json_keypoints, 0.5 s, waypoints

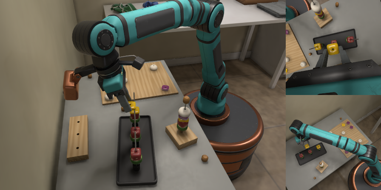R 494 638 217, -31 -5 -95, -15 99 0, 35. Camera 397 1142 660, 8 -78 -63, -100 -9 0
{"arm": {"points": [530.9, 643.3, 331.3, 498.1, 610.3, 217.3, 489.9, 665.1, 217.3]}}

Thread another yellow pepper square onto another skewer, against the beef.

{"arm": {"points": [517.1, 640.7, 299.5, 483.9, 610.9, 185.4, 476.7, 659.7, 185.4]}}
